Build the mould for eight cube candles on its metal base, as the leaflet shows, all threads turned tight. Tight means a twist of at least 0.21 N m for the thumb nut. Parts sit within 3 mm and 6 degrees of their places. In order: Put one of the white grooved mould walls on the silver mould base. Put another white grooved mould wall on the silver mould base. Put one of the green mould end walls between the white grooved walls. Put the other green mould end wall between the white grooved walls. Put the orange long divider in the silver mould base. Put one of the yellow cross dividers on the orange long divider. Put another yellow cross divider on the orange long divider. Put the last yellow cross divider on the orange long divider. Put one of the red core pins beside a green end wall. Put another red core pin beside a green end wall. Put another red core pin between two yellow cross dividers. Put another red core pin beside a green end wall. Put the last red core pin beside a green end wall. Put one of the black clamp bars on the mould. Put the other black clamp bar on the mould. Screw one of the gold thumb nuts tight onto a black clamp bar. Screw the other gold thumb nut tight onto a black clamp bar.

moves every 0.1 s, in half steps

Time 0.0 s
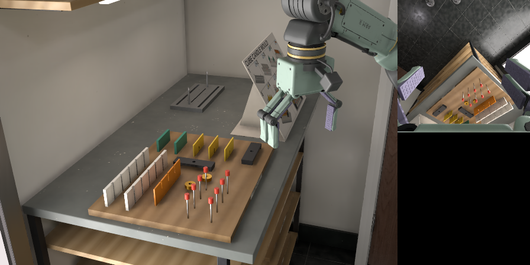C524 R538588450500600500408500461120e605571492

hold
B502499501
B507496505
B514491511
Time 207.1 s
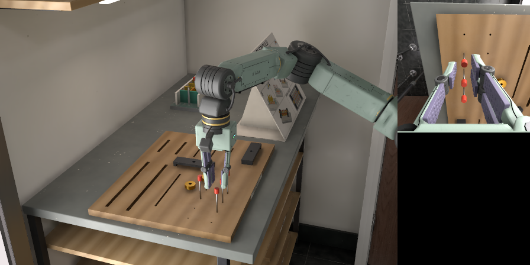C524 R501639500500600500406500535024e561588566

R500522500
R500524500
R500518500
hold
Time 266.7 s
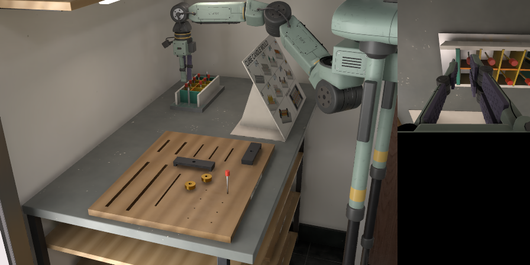C524 R477637694501600498534502594020e562579666

B479513536
B472518549
B466521559
B462523566
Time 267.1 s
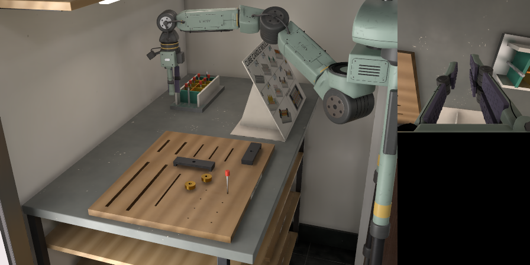C524 R466637653502600498519502598020e555579642

B460524571
B460524570
B460524569
B463522564
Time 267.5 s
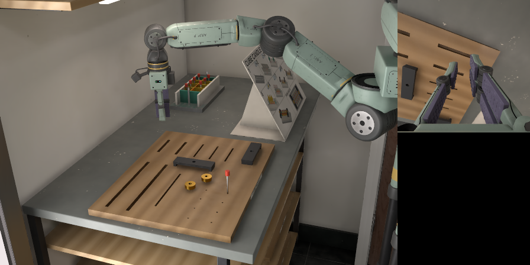C524 R462637595502600499498501600020e551579603

B467520558
B474517547
B480513536
B488508522
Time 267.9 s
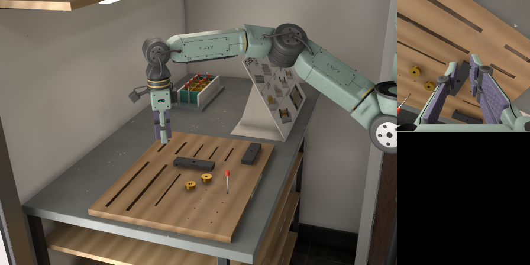C524 R465637560502600500486501599020e553579575

hold
hold
hold
hold
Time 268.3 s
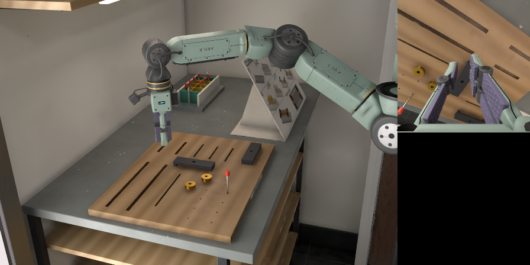C524 R466637557502600499485501599020e554579573

hold
hold
hold
hold
R519500485500488500504e513496515
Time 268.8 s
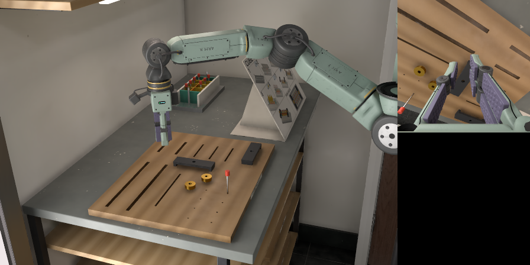C524 R466637557502600499484501599020e554579573

R539500467500474500500e527494531
R560500448500458502500e534496545
R575500435500448502500e536510555
R583500427498442500500e528528557
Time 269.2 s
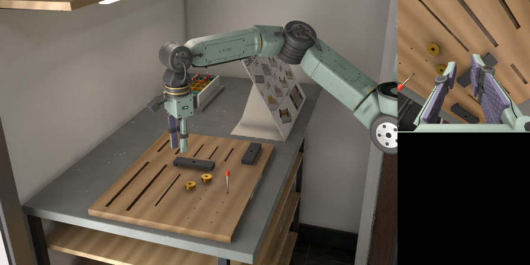C524 R480637545501600500453500588024e561578582

R583500427498442500500e514544551
R585500425500440500500e504554544
R583500427500440500500e501538526
R581500429500442498500
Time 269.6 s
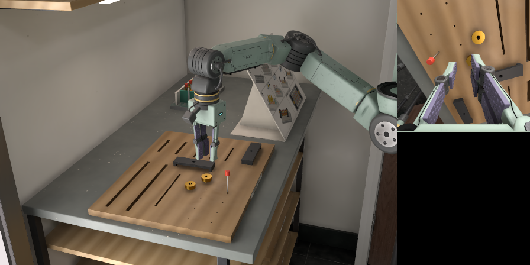C524 R499637529499600500419499558024e563587591

R574502437500448498500
R552508456498462498500
R531514473498472498500
R512510488
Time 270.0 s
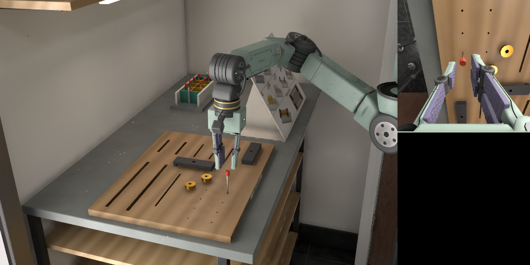C524 R509639521499600500406499535024e564588592

R504504494500496498500
hold
hold
hold
hold
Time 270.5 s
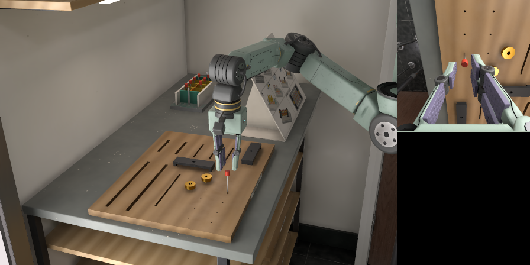C524 R509639521500600500406500535024e563588592

R500500502
R498500504
hold
hold
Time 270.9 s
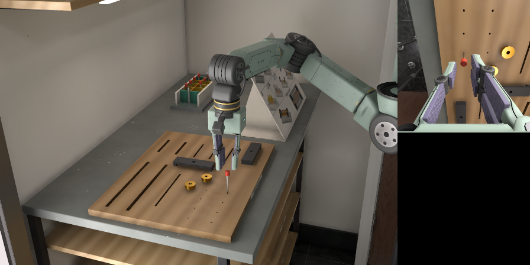C524 R509639521500600500406500535024e563589592

hold
R502512498498500500495
R502524498
R500526500
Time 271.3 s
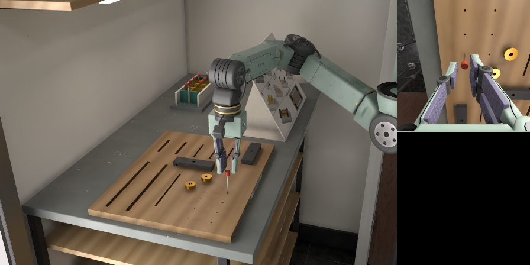C524 R509641521500600499406500535020e563590593

R498518500
R500508500
hold
hold
R500500500500500500481
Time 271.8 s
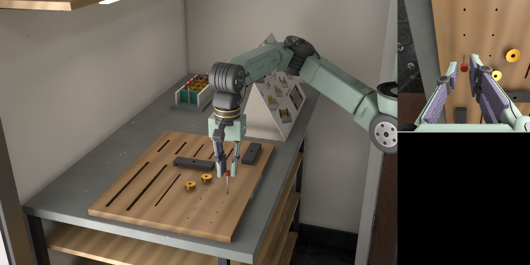C524 R509644521500600499406500535019e563591593

hold
hold
hold
hold
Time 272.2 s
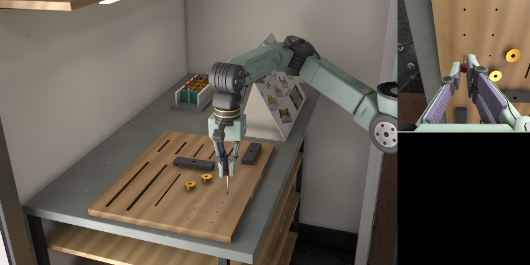C524 R509644521500600499406500535010e563591593

hold
hold
hold
R500484500500502500500
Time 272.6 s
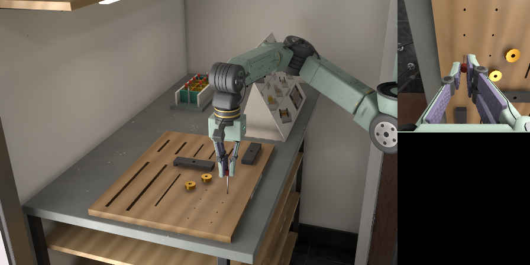C524 R509644521500600499406500535009e563591593

R498468502500508500500
R485454517500528500500
R470452539500546500500e506490500
R451460564500560500500e502506506
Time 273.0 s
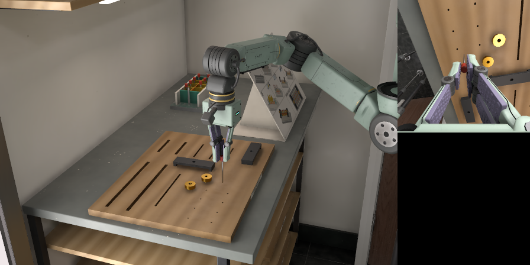C524 R506635525500600499415500552009e564588593

R437472584500566500500e502504504
R430478593500568500500
R432478591502566500500
R435478588502564500500
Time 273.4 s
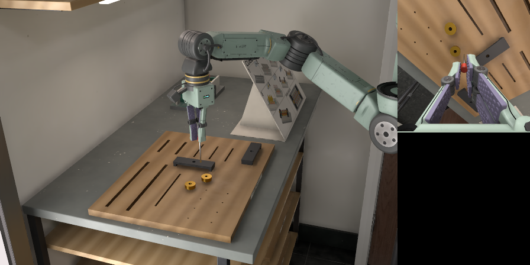C524 R490629546501600499456502590009e565587593

R439480580502560500500
R454486560502544502500
R473492537504528502500
R487496518
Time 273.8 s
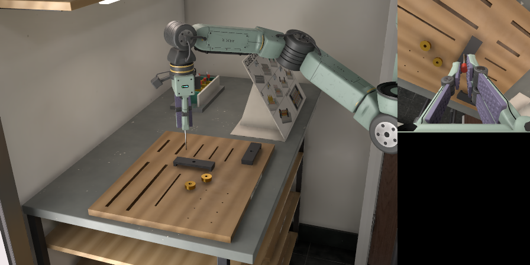C524 R481626557501600500484500599009e563586590

hold
R498500500500500500500
hold
hold
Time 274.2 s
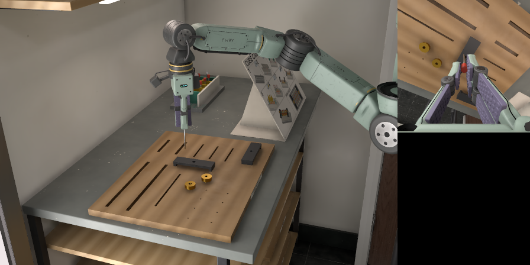C524 R480626558500600500485500599009e562586589

B501500499
B504497493
B510491481
B518485466
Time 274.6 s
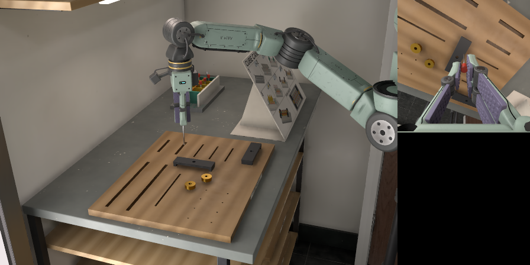C524 R480625564500600500487500599009e562586594

B525480454
B530475444
B534471436
B536469432
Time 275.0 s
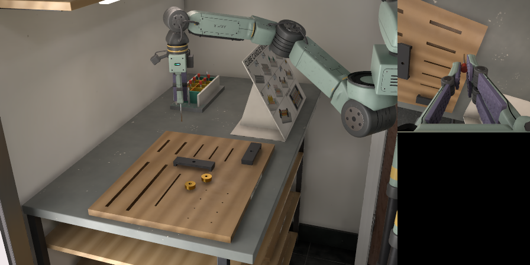C524 R477626615500600500506500600009e563586624

B537468430
B535469432
B534470434
B531474441
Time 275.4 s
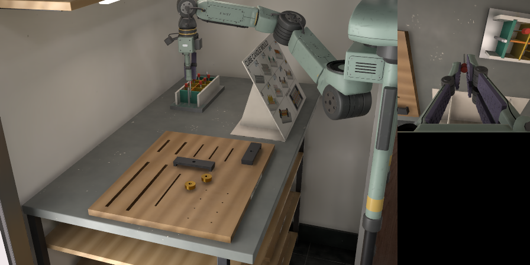C524 R485626669500600499526501596009e571586661

B525479451
B520484462
B513490475
B506495489
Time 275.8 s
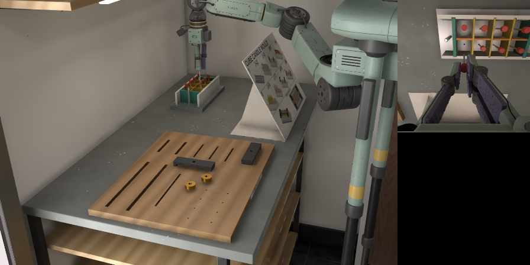C524 R493626695500600499536501593009e579586680

hold
hold
hold
hold
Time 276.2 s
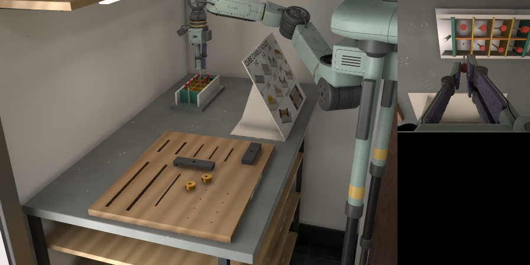C524 R493626694500600500536500593009e580586681

hold
hold
R488512502
R478526505
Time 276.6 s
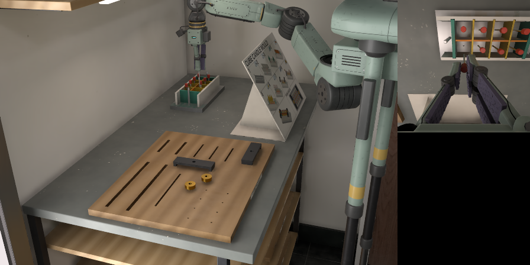C524 R491628694500600499536501593009e579586681

R482542505
R493552504
R500544500
R500530500
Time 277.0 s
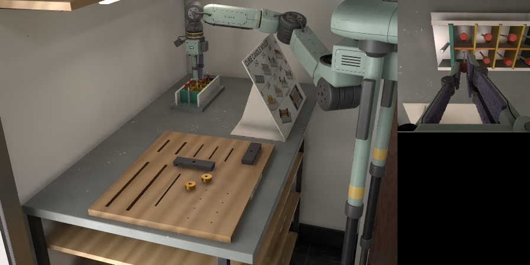C524 R489636695500600500536500593009e577591682

R500514500
R500506500
hold
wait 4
R501498497
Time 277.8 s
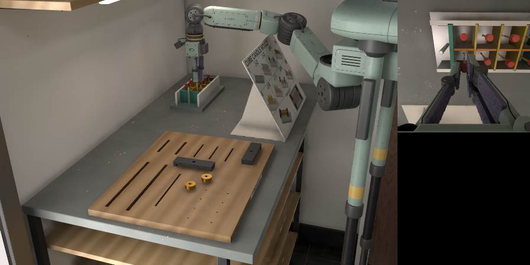C524 R489638695500600500536500593009e578591683

hold
hold
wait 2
R500502500502500499500
R502506499503500501500
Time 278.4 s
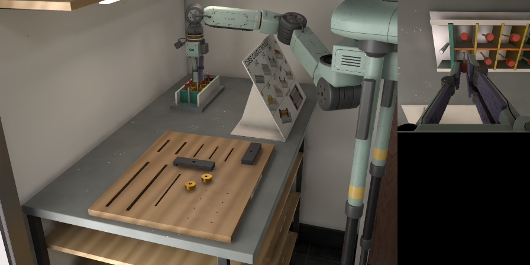C524 R490638694500600500536499593009e578591683

R502508499
R501508502
R500508500
R499510498
